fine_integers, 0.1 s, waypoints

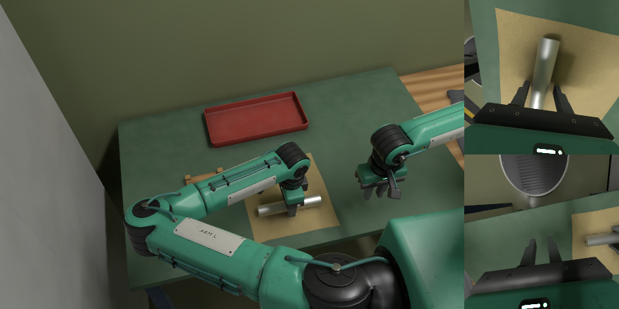R 410 11 86, -1 0 -100, -5 100 0, 23. L 459 224 15, -1 -1 -100, 100 5 -1, 50. Base. Camera -129 402 1050, 61 -3 -79, -14 -99 -7
41046,1125,8564,757,-31336,66,2338,45926,22420,1494,21613,22779,-168,5010,0,0,0

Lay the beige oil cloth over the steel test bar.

41031,1121,8598,760,-31339,63,2402,45763,22599,4556,21684,22741,-116,2310,30,16,6
